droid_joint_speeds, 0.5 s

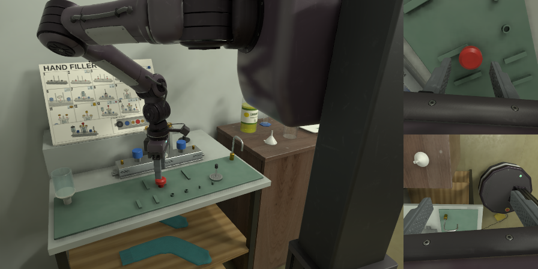R joints 152 58 -147 115 -78 26 -151, 420 -332 363, -1 0 -100, -96 -26 1, 110. L joints 85 57 -122 107 -55 -13 26, 387 271 71, 0 0 -100, -93 36 0, 54. Torso joints 842. Camera -404 382 531, 88 -28 -39, -31 -95 1

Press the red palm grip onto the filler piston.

[0.00, 0.00, 0.00, 0.00, 0.00, 0.00, 0.00, 0.00, -0.16, -0.10, -0.02, -0.17, 0.16, -0.03, -0.07, 0.51, 0.000]
